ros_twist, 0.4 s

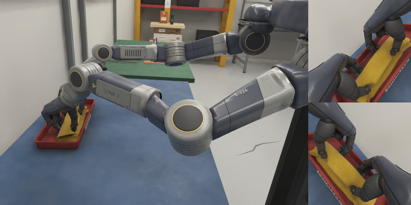R 721 -69 880, -1 12 -99, 88 47 5, 29, tips 20 26 124, 24 72 126, 6 66 124, -10 43 56, -22 42 51. L 712 40 879, 0 -13 -99, -95 31 -4, 29, tips 22 -19 125, 24 -67 126, 7 -59 127, -10 -43 56, -22 -42 51. Base. Camera 427 700 1279, 1 -91 -41, -100 -3 5

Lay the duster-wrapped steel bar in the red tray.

right_twist: {linear: {x: 0.005, y: 0.000, z: -0.022}, angular: {x: 0.00, y: 0.00, z: 0.00}}
right_gripper: {position: 0.014}
right_thumb: {thumb_x: 0.000, thumb_y: 0.000, thumb_z: 0.000}
right_index: {index_x: 0.000, index_y: 0.000, index_z: 0.000}
right_middle: {middle_x: 0.000, middle_y: 0.000, middle_z: 0.000}
right_ring: {ring_x: 0.000, ring_y: 0.000, ring_z: 0.000}
right_little: {little_x: 0.000, little_y: 0.000, little_z: 0.000}
left_twist: {linear: {x: 0.004, y: 0.000, z: -0.022}, angular: {x: 0.00, y: 0.00, z: 0.00}}
left_gripper: {position: 0.015}
left_thumb: {thumb_x: 0.000, thumb_y: 0.000, thumb_z: 0.000}
left_index: {index_x: 0.000, index_y: 0.000, index_z: 0.000}
left_middle: {middle_x: 0.000, middle_y: 0.000, middle_z: 0.000}
left_ring: {ring_x: 0.000, ring_y: 0.000, ring_z: 0.000}
left_little: {little_x: 0.000, little_y: 0.000, little_z: 0.000}
cmd_vel: {linear: {x: 0.000, y: 0.000}, angular: {z: 0.000}}
